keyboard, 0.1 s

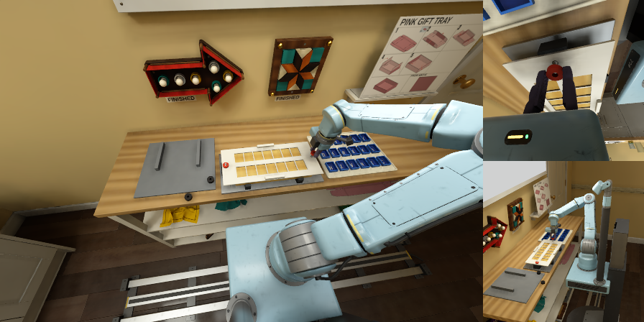R 313 526 428, 0 100 -1, 13 -1 -99, 25. Base. Camera 614, 0 80 60, 100 0 0

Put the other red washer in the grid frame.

> f3 x25
